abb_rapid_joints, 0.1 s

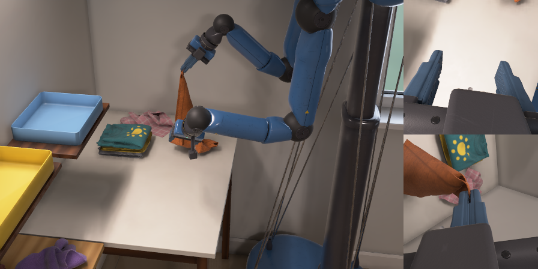R joints -21 4 130 -13 -97 -75, 515 -106 370, 63 -1 -78, 78 0 63, 2. L joints 19 -3 109 43 -95 -93, 471 186 240, 34 -61 -72, -94 -21 -26, 69. Torso joints 826. Base. Camera 163 1789 1232, 13 -85 -51, -99 -15 0
T_ROB_R: MoveAbsJ [-20.6,3.6,130.2,-13.2,-96.7,-75.1], vmax, fine, tool0;
T_ROB_R: g_MoveTo 1.9;
T_ROB_L: MoveAbsJ [18.7,-2.9,109.4,43.5,-94.8,-93.4], vmax, fine, tool0;
T_ROB_L: g_MoveTo 68.7;
Set_torso [826.2];
Set_base [0.0,0.0,0.0];

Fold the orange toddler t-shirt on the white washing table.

T_ROB_R: MoveAbsJ [-23.8,5.5,133.1,-16.5,-97.0,-74.2], vmax, fine, tool0;
T_ROB_R: g_MoveTo 0.6;
